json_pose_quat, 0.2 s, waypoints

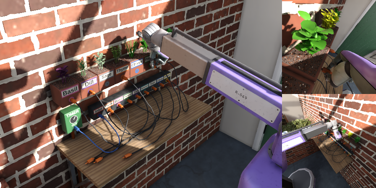R 785 -155 265, 24 14 -96, -12 -98 -17, 0, tips 13 39 121, 16 62 122, 7 32 70, -8 29 65, -16 31 57. Base. Camera -27 817 878, 58 -62 -53, -73 -68 0
{"arm": {"position": [0.785, -0.155, 0.265], "rotation": [0.079, -0.988, 0.072, -0.115], "gripper": 0.000, "thumb": [0.013, 0.039, 0.121], "index": [0.016, 0.062, 0.122], "middle": [0.007, 0.032, 0.070], "ring": [-0.008, 0.029, 0.065], "little": [-0.016, 0.031, 0.057]}, "base": [0.000, 0.000, 0.000]}

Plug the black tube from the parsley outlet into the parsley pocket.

{"arm": {"position": [0.787, -0.155, 0.265], "rotation": [0.079, -0.988, 0.071, -0.115], "thumb": [0.017, 0.057, 0.113], "index": [0.019, 0.043, 0.116], "ring": [-0.008, 0.028, 0.063], "little": [-0.016, 0.030, 0.058]}}
